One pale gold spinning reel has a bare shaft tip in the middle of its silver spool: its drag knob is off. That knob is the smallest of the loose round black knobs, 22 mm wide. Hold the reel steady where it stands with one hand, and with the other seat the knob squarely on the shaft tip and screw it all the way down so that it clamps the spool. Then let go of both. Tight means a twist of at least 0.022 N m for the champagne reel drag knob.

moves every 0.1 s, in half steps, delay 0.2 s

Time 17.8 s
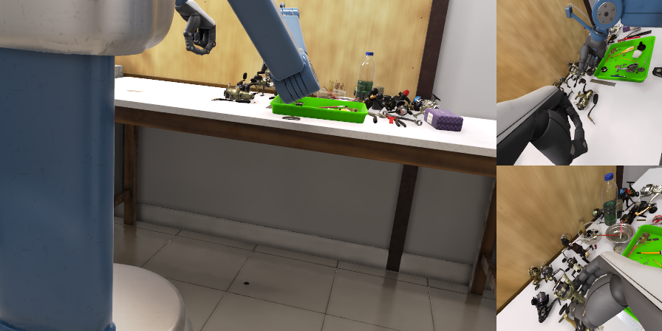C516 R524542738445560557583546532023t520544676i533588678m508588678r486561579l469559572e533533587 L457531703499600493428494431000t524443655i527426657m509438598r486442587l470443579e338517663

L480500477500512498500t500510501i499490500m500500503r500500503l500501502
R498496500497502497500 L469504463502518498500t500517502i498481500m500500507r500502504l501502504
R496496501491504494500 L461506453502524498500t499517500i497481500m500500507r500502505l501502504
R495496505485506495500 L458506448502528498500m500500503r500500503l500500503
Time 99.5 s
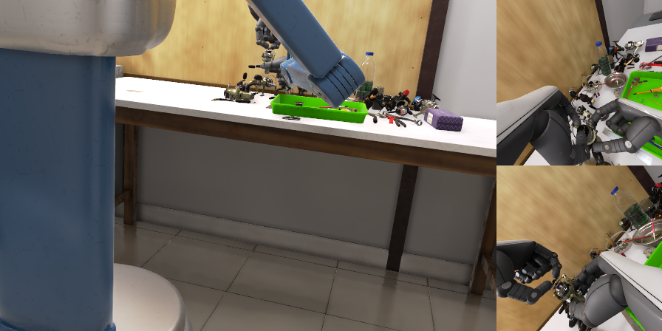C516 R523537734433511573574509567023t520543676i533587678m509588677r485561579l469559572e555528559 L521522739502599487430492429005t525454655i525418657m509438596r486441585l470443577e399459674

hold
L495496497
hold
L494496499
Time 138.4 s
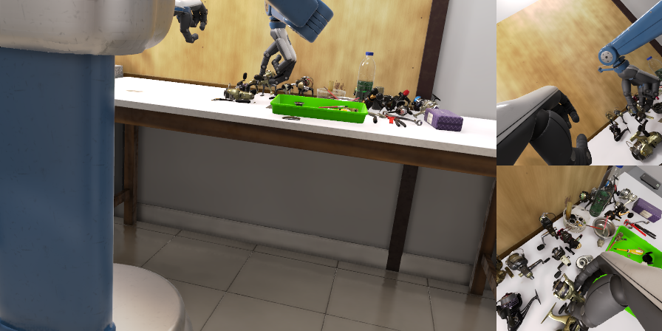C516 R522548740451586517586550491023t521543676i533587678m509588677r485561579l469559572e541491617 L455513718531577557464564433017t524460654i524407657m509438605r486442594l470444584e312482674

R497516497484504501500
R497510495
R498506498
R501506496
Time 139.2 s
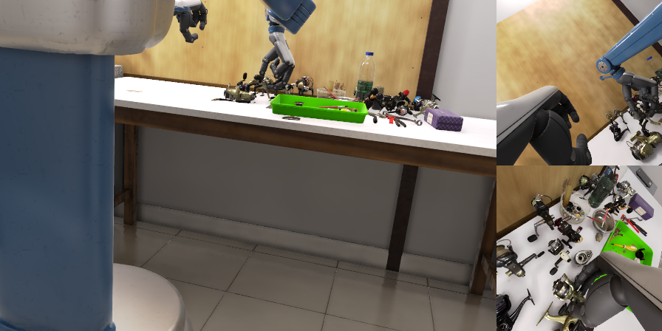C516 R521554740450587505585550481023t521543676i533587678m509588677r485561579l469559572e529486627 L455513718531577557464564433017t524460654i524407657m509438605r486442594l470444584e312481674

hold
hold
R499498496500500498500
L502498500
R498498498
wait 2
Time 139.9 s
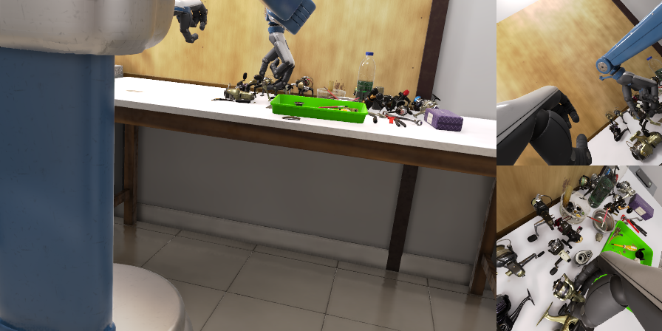C516 R521554740450587505585549481023t521544676i533587678m509588677r485561579l469559572e529486627 L455513718531577557464564433017t524460654i524407657m509438605r486442594l470444584e312482674

Rt504532489i497481493
Rt502516496i499491497m500493498
Rt501500500i500500501m500499500
Rt500499500i500501500m500501500
R498498498500500500500
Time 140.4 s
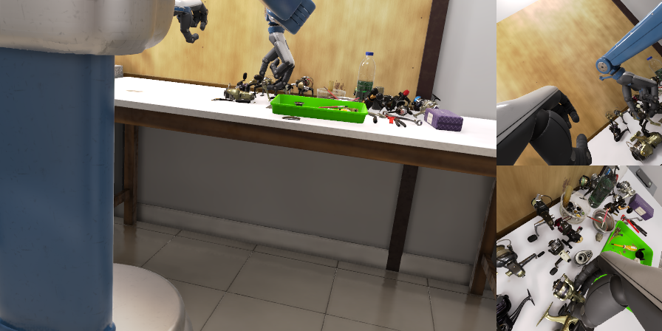C516 R521554740450587505585549481024t521543676i534588678m509588678r485561579l469559572e529486627 L455513718531577557464564433017t524460654i524407657m509438605r486442594l470444584e313482674

Rt500500499i500500499m500501499
Rt500499500i500501500m500501500
Rt500495500i499506500m500505500r500499501l500499501
Rt500491500i500510500m500510500r500498506l501498505
Rt500490500i500511500m500511500r500498505l501498504
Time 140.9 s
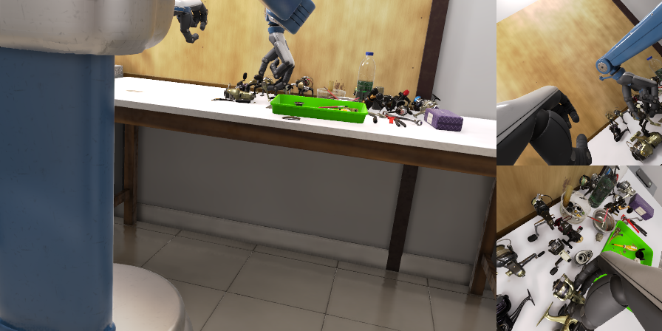C516 R521554740450587504585549481028t522541676i534590678m509590677r485561579l469559572e529486628 L455513718531577557464564433017t524460654i524407657m509438605r486442594l470444584e313482674

Rm500508500r500498509l501498507
Rr500500506
Ri500501500r500500505l501500504
Rr500500503l501500502
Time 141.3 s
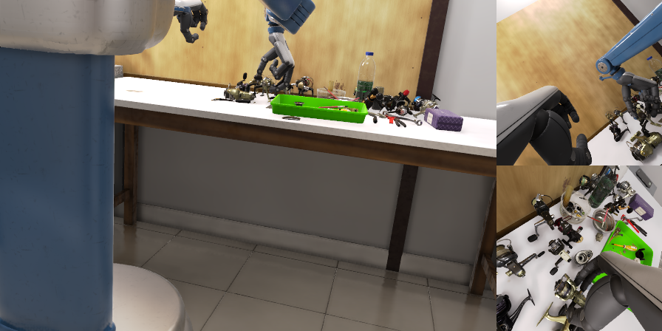C516 R521554740450587505585549481050t521531676i533602678m509602678r486558586l469557577e529486627 L455513718531577557464564433017t524460654i524407657m509438605r486442594l470444584e313482674

Rr500500503l501500502
R505486495r500500502l500500502
R513470495r500499502l500500502
R524454491e509472504
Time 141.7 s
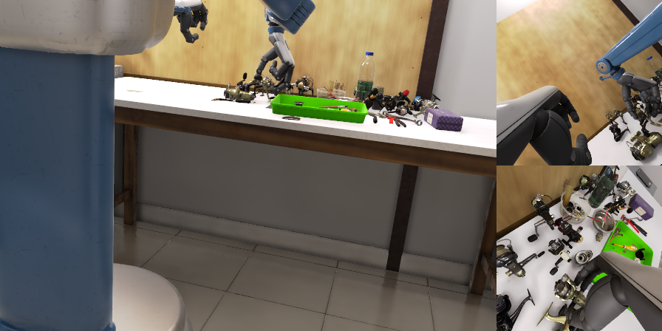C516 R521554740450587505585549481052t521530676i533603678m509603678r486558592l469556582e529486627 L455513718531577557464564433017t524460654i524407657m509438605r486442594l470444584e313482674

R530442484l501499501
R532436474
R528438463
R526442456
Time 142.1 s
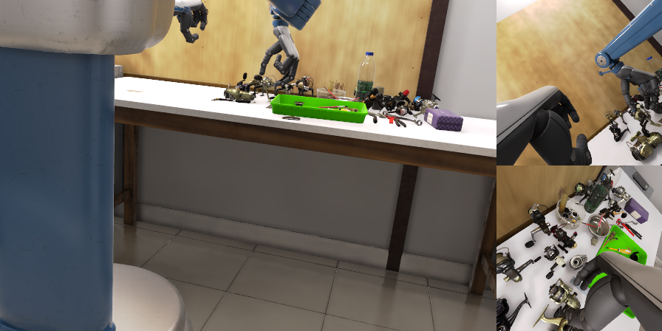C516 R526546738451587505585549481052t521530676i533603678m509603678r486557594l469556584e533483626 L455513718531577557464564433017t524460654i524407657m509438605r486442594l470444584e313481674

R526444455
R523452462
R517462471
R508476481
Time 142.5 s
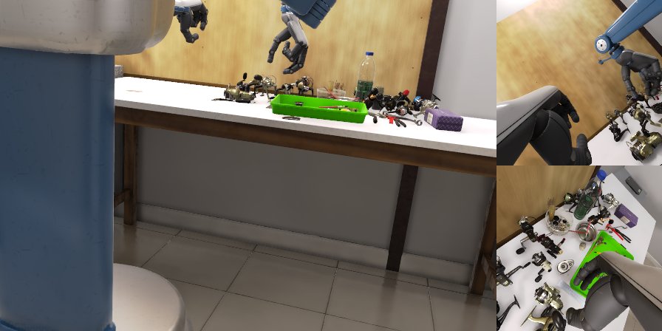C516 R532533730451587506585549481052t521530676i533603678m509603678r486557594l470555584e543481619 L455513718531577557464564433017t524460654i524407657m509438605r486442594l470444584e312482674

hold
hold
hold
hold
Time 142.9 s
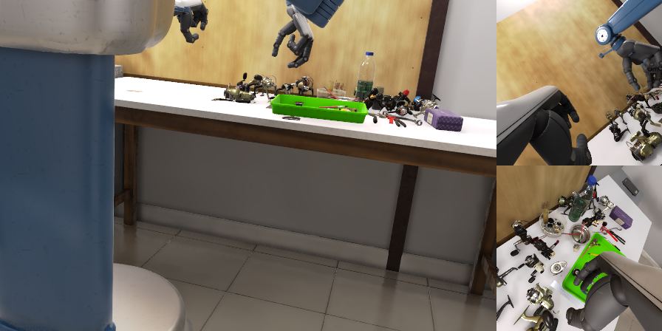C516 R535528726451587505585549481052t521530676i533603678m509603678r486557594l470555584e547480616 L455513718531577557464564433017t524460654i524407657m509438605r486442594l470444584e313482674

R499496496
hold
R501498496 L498498498
hold
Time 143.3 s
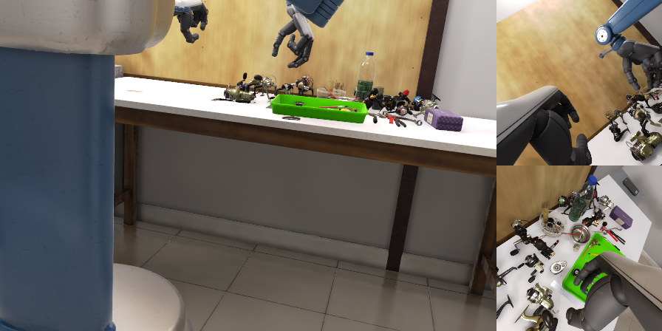C516 R535528726451587505585549481052t521530676i533603678m509603678r486557594l470555584e547480616 L455513718531577557464564433017t524460654i524407657m509438605r486442594l470444584e313482674

hold
hold
hold
hold
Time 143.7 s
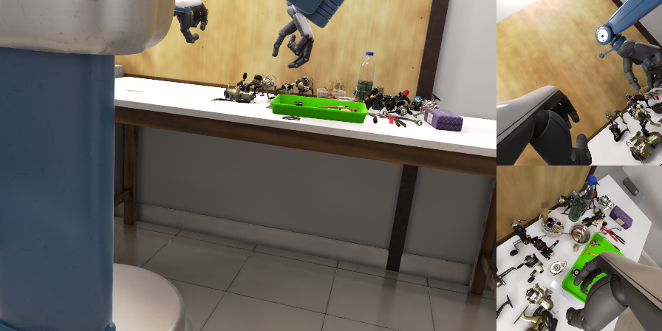C516 R535528726450587505585549481052t521530676i533603678m509603678r486557594l470555584e547480616 L455513718531577557464564433017t524460654i524407657m509438605r486442594l470444584e313482674

hold
hold
hold
hold
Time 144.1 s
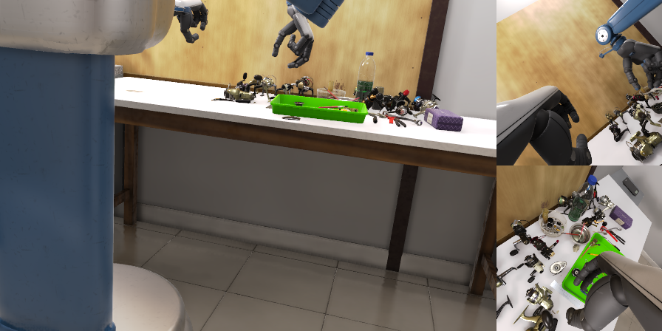C516 R535528726450587505585549481052t521530676i533603678m509603678r486557594l470555584e547480616 L455513718531577557464564433017t524460654i524407657m509438605r486442594l470444584e313482674

hold
hold
hold
hold
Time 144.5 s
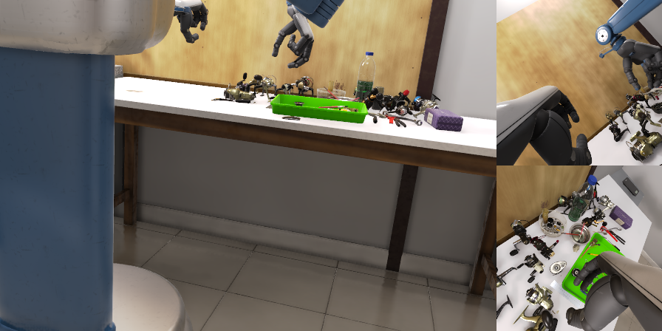C516 R535528726450587505585549481052t521530676i533603678m509603678r486557594l470555584e547480616 L455513718531577557464564433017t524460654i524407657m509438605r486442594l470444584e313482674

done
